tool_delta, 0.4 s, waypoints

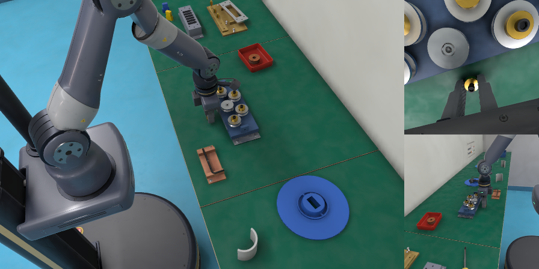R -56 828 714, 0 100 0, 25 1 -97, 21. Base. Camera 844, -8 79 61, 100 10 0

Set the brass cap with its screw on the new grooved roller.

R502499456499500500495 B500500500
